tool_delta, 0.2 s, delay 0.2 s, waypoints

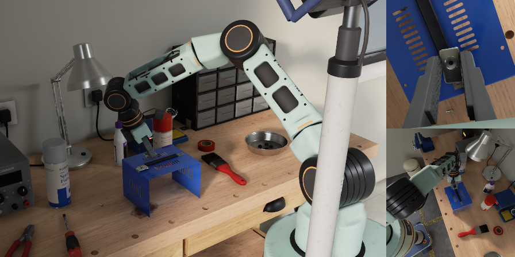R -109 721 1405, 39 91 18, 42 0 -91, 19. Camera 884, 1 41 91, 100 -2 0

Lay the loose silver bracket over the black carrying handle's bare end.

R549482528506500487496
